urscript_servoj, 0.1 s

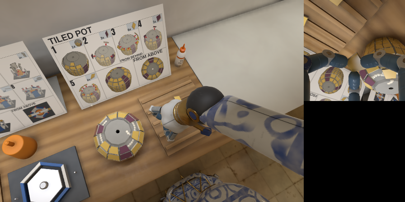R joints -2 10 11 118 1 36 -87, 486 99 157, 25 10 -96, -16 99 6, 22, tips 0 -20 133, 16 9 132, -16 9 133. Torso joints 484. Base. Camera 357 241 713, 34 -22 -91, -44 -90 5
servoj([-0.0316, 0.1723, 0.1880, 2.0649, 0.0137, 0.6369, -1.5177])
rq_move(215)
set_thumb([0.000, -0.020, 0.133])
set_index([0.016, 0.009, 0.132])
set_middle([-0.016, 0.009, 0.133])
set_torso([0.484])
set_base([0.000, 0.000, 0.0000])

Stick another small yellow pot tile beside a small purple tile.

servoj([-0.0619, 0.0640, 0.2749, 2.1706, 0.0282, 0.5195, -1.7293])
rq_move(242)
set_thumb([0.000, -0.015, 0.130])
set_index([0.010, 0.006, 0.129])
set_middle([-0.008, 0.005, 0.128])
